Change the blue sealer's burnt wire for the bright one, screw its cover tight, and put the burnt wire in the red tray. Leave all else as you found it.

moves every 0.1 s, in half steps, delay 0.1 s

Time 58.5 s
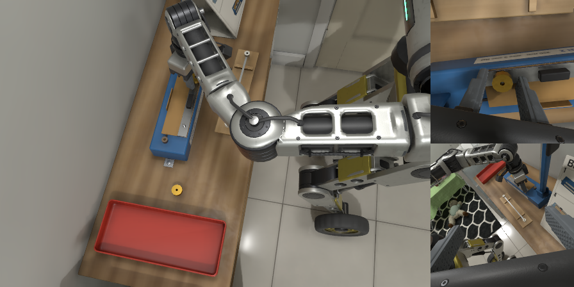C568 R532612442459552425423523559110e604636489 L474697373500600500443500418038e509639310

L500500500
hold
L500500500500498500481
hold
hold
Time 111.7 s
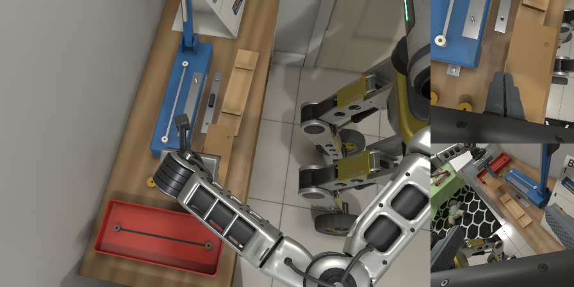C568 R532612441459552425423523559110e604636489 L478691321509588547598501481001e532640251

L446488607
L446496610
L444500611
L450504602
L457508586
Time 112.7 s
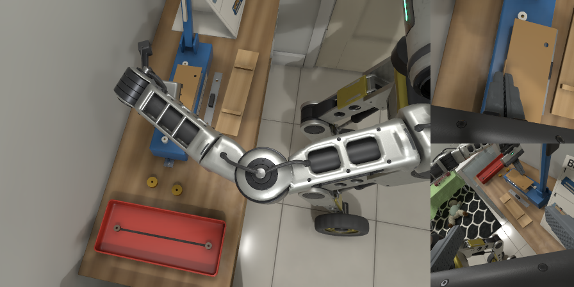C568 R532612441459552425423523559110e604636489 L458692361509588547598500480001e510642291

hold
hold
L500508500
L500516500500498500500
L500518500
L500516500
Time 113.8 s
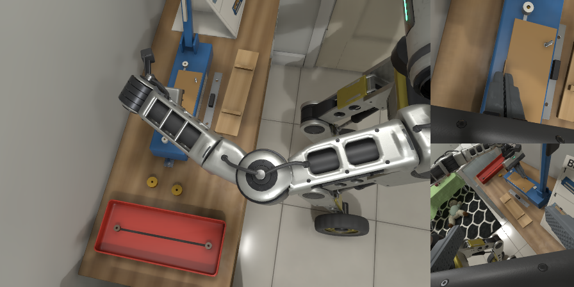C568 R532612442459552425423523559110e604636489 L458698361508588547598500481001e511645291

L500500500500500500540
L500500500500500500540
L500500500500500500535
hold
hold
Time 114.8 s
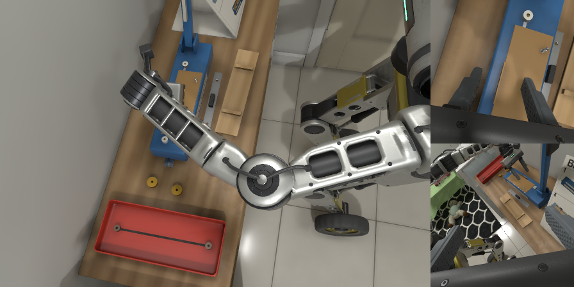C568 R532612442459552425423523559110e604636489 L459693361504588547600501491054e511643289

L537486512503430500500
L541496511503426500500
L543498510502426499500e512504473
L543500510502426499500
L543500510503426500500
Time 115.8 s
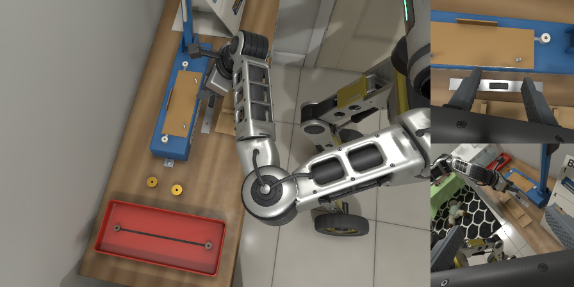C568 R532613442459552425423523559110e604636489 L481694365452586515530500595054e513645284

L506544498500484500500
L500526500
L500510500
hold
L500500500
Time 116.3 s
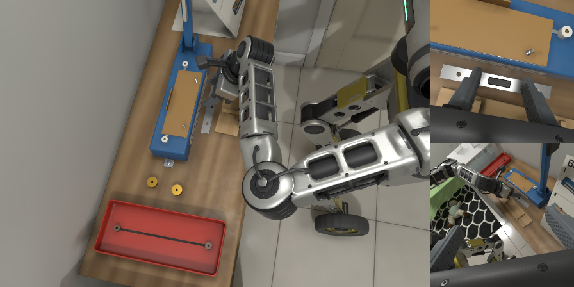C568 R532612442459552425423523559110e604636489 L482702365450586510519500598054e514651288

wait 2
L500520500
L500540500
L500540500
L500528500
L502514499
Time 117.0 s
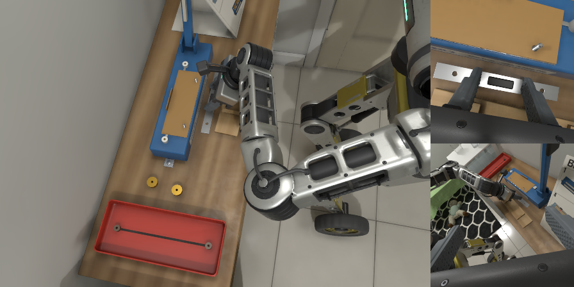C568 R532612442459552425423523559110e604636489 L482708365451586510520500598054e515654288

hold
hold
hold
L500500500499500498478
hold
hold
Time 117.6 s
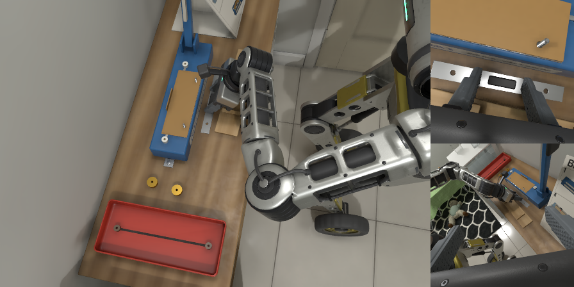C568 R532612442459552425423523559110e604636489 L483710365451587510520500598037e515655288

hold
L500488500
L500470500500498500495
L498444501
L498418501e485458497
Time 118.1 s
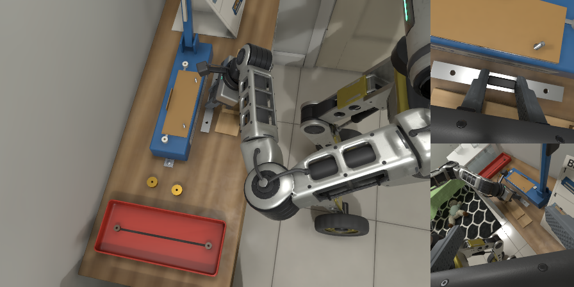C568 R532612442459552425423523559110e604636489 L483707365451587509519500598035e515654288

L485414491e486452488
L461426475500500500500
L446454466
L445486464
L461512475
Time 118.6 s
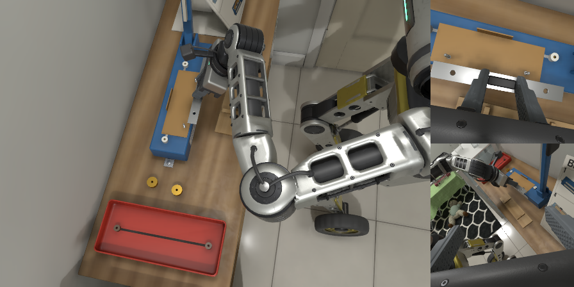C568 R532612442459552425423523559110e604636489 L475688361451587509519500598035e512644284

L481522489501500502500
L495520496
hold
hold
hold
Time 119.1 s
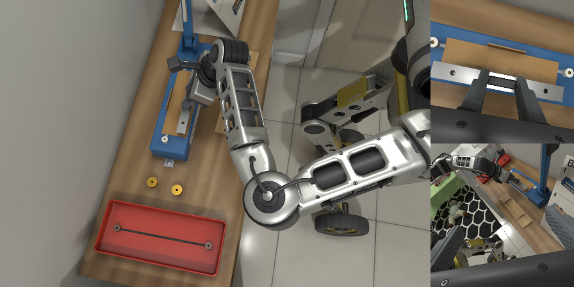C568 R532612442459552425423523559110e604636489 L470692357451586510519500598035e514645282

L503506500
L503512500
L500516500
L500516500
L500516500500502500500
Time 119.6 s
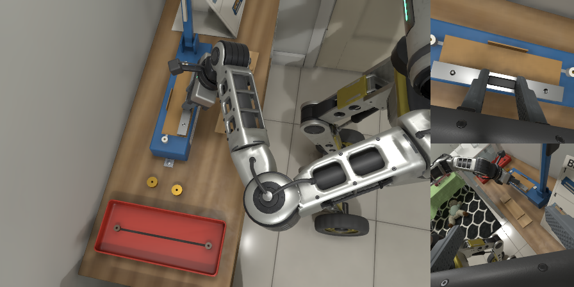C568 R532612442459552425423523559110e604636489 L470695357451586510519500598035e514646282

L500512500
L500506500
hold
hold
L500500500500500500519
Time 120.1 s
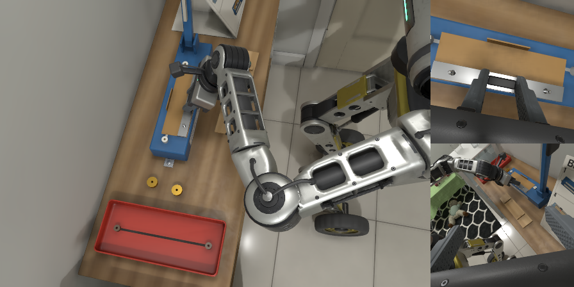C568 R532612442459552425423523559110e604636489 L470697357451586510520500598035e514647282

hold
hold
hold
L499488496500496497500
L497466490500490493500
L486462465499478486500
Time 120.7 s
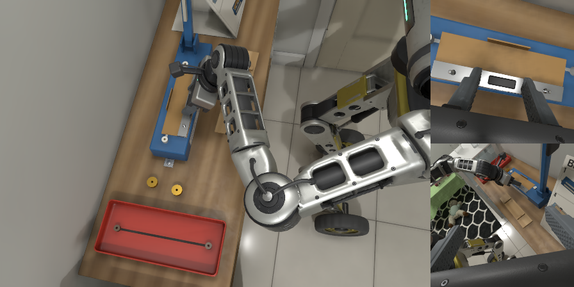C568 R532613442459552425423523559110e604636489 L470696357451587510519500598054e514647282

L469480430497466477500
L457496404499460473500
L454502397501456472500
L454502397502456470500
L455500401507456470500
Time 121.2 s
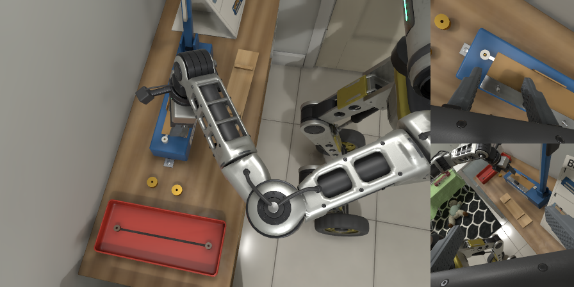C568 R532612441459552425423523559110e604636489 L461691338470595496487500599054e514642278

L455504401509456473500
L455508401511456474500
L463524422509464478500
L479550456506476485500
L493560480502488493500
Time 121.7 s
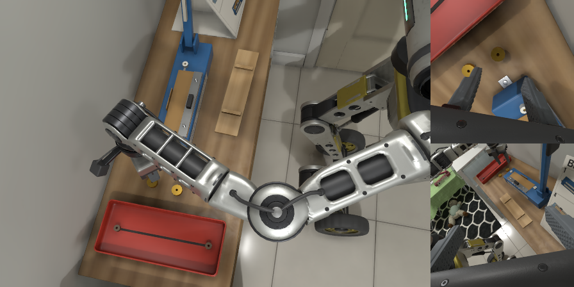C568 R532612441459552425423523559110e604636489 L449693312497600498450500586054e514640278

L498546494502494499500
L499528498
hold
hold
hold
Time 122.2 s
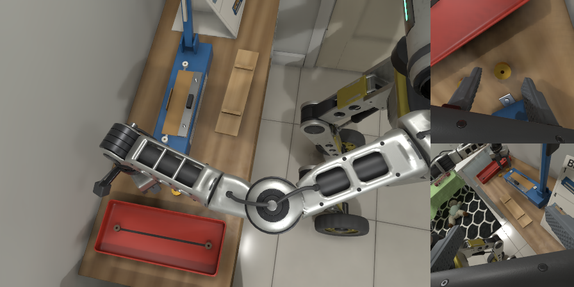C568 R532612442459552425423523559110e604636489 L448704310500600500444500583054e514644280

L500520500500500500488
L500540500
L500540500
L500526500
L500514500
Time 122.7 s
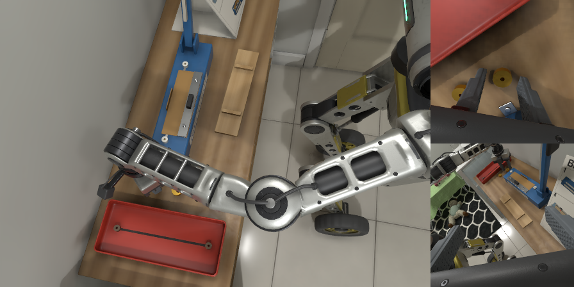C568 R532613442459552425423523559110e604636489 L448710310500600500444500583042e514647282

hold
hold
hold
L500500500500500500479
hold
hold
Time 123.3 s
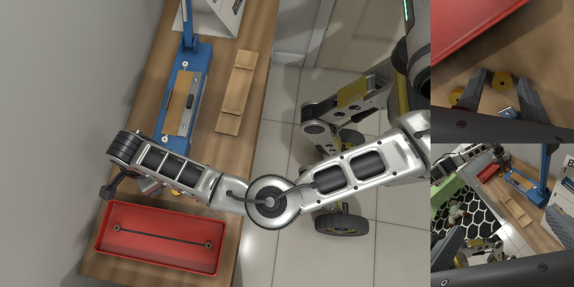C568 R532612442459552425423523559110e604636489 L448712310500600500444500583033e514648282

hold
L500488500
L500468500500500500496
L500440500500498500500
L500414500500496500500
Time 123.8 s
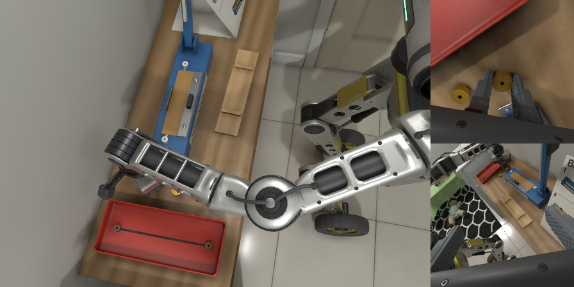C568 R532612442459552425423523559110e604636489 L448709310500600500444500583025e514646281

L509410521500486500500
L523430556500472500500
L535460584499462498500
L541484600499454498500
L543498606500452500500
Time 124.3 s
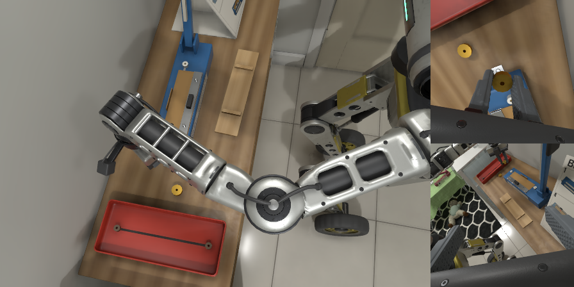C568 R532612442459552425423523559110e604636489 L453690320500600500429500571025e513640281

L544502607500452500500
L544500607502450499500
L543500608502450499500
L542500607500450500500
L543500606500452500500
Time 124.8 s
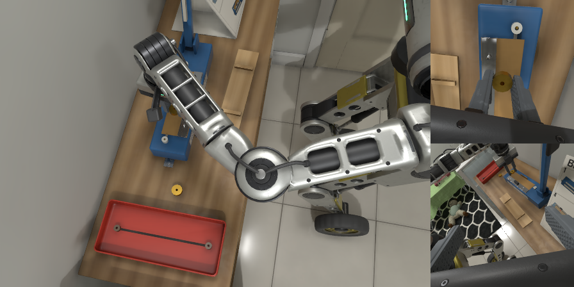C568 R532612442459552425423523559110e604636489 L465689350500600500405500532025e510643294

L540504595500456500500
L531510577502462499500
L521516550503474500500
L510522523501486502500
L502518506
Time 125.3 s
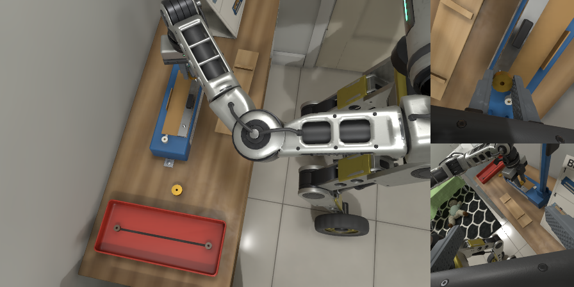C568 R532613442459552425423523559110e604636489 L474691372500600500400500495025e510645310

hold
L500502500
hold
hold
L500508500
L499514498
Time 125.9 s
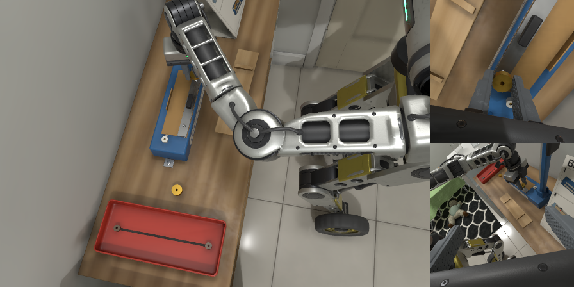C568 R532612442459552425423523559110e604636489 L474694373500600500400500493025e510647311

L500518500
L500516500
hold
hold
hold
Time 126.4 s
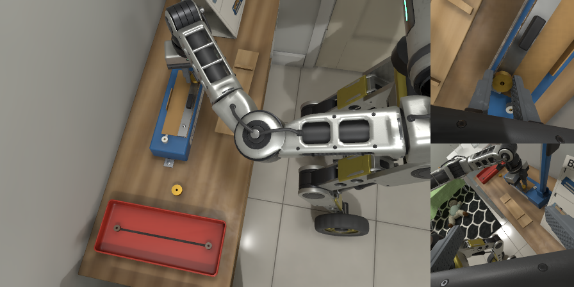C568 R532612442459552425423523559110e604636489 L474697373500600500400500493025e511648311

L500504500500508500500
L500504500500546500500
L500504500500588500500
L500504500500608500500
L500504500500612500500
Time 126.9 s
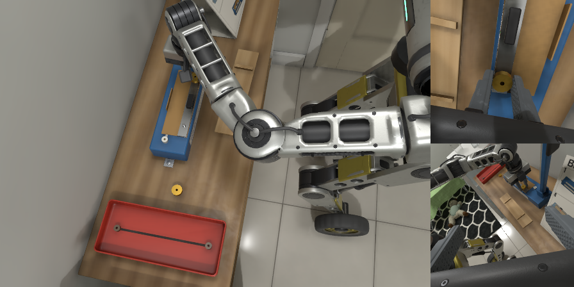C568 R532612442459552425423523559110e604636489 L474697373500600500407500536025e510647311

L500504500498612501500
L500504500498612501500
L500504500500612500500
L500504500500612500500
L500504500500612500500
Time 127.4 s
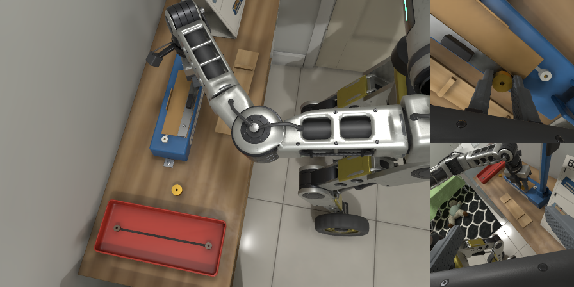C568 R532612442459552425423523559110e604636489 L474697373500600500485500599025e509643310

L500504500500612500500
L500504500500612500500
L500504500500612500500
L500506500500612500500
L500506500498612501500
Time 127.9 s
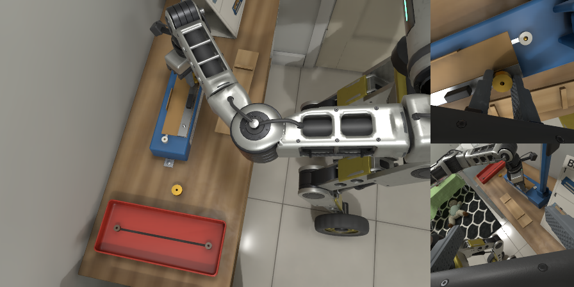C568 R532612442459552425423523559110e604636489 L474697373500600501578500563025e509641309

L500506500498612501500
L500506500500612500500
L500504500499612498500
L500506500499612498500
L500506500500612500500
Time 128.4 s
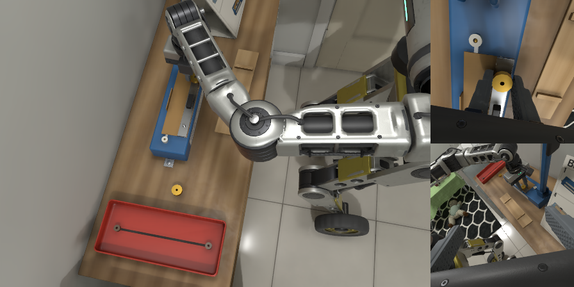C568 R532612442459552425423523559110e604636489 L474697373500600500593500464025e508638309

L500504500500612500500
L500506500500612500500
L500506500500612500500
L500506500500612500500
L500506500498612501500
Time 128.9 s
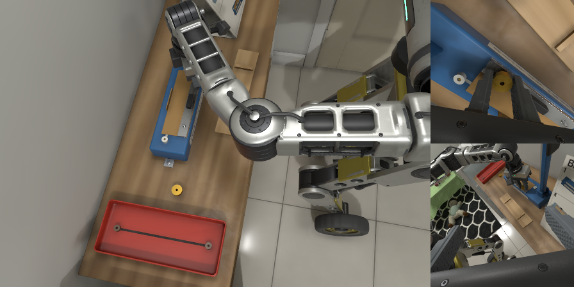C568 R532612442459552425423523559110e604636489 L474697373500600500516501401025e508637309

L500506500498612501500
L500506500500604500500
L500504500499566498500
hold
L500504500500506500500
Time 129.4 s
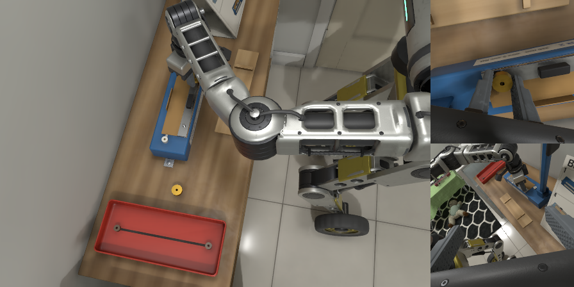C568 R532612442459552425423523559110e604636489 L474697373500600500439500420025e508636309

hold
L500504500500500500500
L500506500500500500514
L500506500500500500513
hold
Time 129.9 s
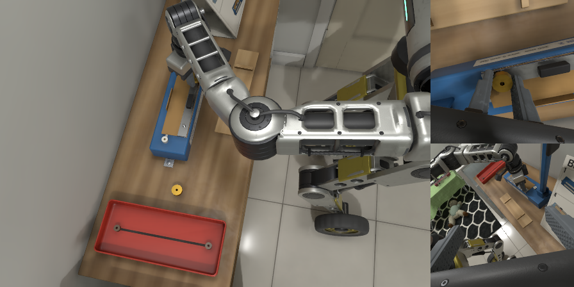C568 R532612442459552425423523559110e604636489 L474698373500600500438500421038e508636309

L500500500
L500498500500492500500
L500498500500454500500
L500498500500412500500
L500500500500392500500
